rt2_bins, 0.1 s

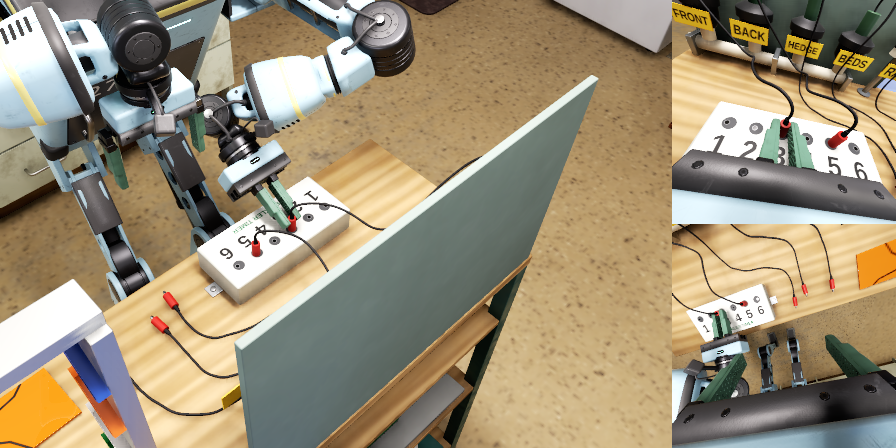R 416 -117 271, 0 0 -100, 0 -100 0, 110. L 468 61 72, 87 8 -49, 9 -100 0, 13. Camera 1106 -397 981, -48 43 -76, 63 78 4

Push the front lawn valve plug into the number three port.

0 128 128 128 128 128 128 0 128 128 129 128 128 128 255
